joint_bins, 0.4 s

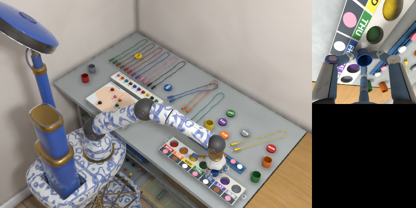R joints 63 43 -15 61 22 76 -79, 295 -537 46, 20 3 -98, 98 -1 20, 36, tips 0 -26 146, 22 13 146, -23 13 146. Torso joints 344. Base. Camera -610 -967 1487, 52 45 -73, 67 -74 2

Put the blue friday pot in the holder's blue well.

128 128 128 128 128 128 128 66 128 119 131 139 133 132 116 135 132 128 128 128 128
